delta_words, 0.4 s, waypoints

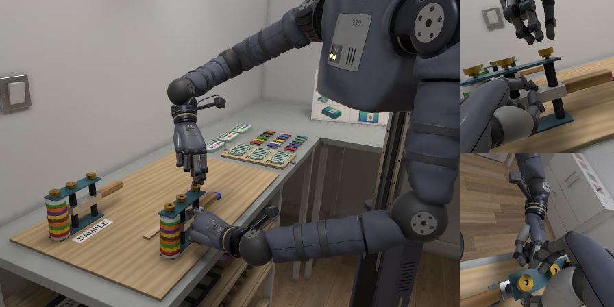R -71 404 914, -1 100 0, 33 0 -94, 34, tips 15 21 125, 23 70 126, 6 70 125, -10 40 66, -21 39 60. L -45 532 851, -24 72 65, 77 55 -33, 0, tips 33 -78 94, 29 -111 121, 6 -40 64, -10 -37 59, -22 -38 54. Camera 1423, 1 35 94, 100 -4 0

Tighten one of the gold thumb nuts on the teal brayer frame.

R left 1 down 1 near 1 ccw 50 close 4t500503500i500499500m500499500r500500500l501500500 L right 3 down 14 near 3 tipnear 2 tipright 2t500500500i493531506m500500500r500500500l501501500
